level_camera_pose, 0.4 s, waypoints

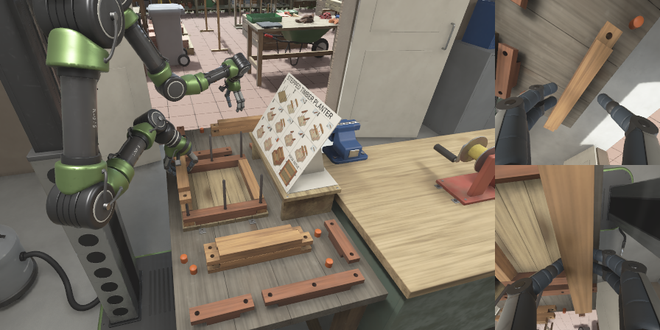R -232 655 875, -5 98 20, -97 1 -25, 31, tips 0 -24 144, 12 25 147, -12 25 146. L -60 656 1412, 6 100 -4, -64 7 77, 60, tips 0 39 146, 12 -38 146, -12 -38 147. Base. Camera 1626, 0 59 81, 100 -1 0
R442664469495598520403501475031t500500500i500500500m500500500 L485664603506600496436507577060t500500500i500500500m500500500 B500500500

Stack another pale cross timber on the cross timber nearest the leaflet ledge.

R442664469495598521403501475016t500531486i500471488m500472488 L494668606492597525470474592059
